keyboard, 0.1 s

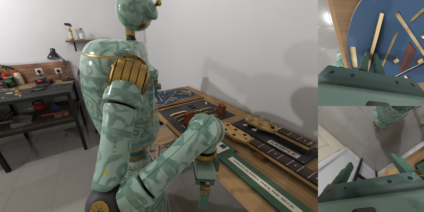R 111 426 313, -1 100 1, 8 -1 100, 110. L -55 486 1244, 0 100 -1, 97 0 23, 13. Base. Camera 511, -2 42 91, 100 4 0

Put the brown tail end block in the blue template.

L> r8 z9
